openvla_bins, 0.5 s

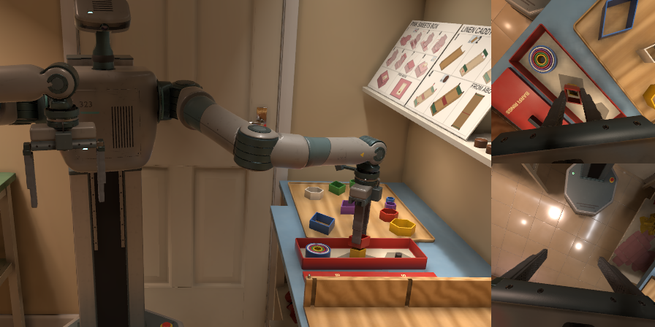R -391 77 1118, -4 95 30, 95 -6 32, 128. L 326 210 1458, -4 95 31, 52 -24 82, 35. Base. Camera 694, 4 -95 -30

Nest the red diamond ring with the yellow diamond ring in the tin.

128 128 128 128 128 128 255 129 144 132 128 128 128 59 128 128 128
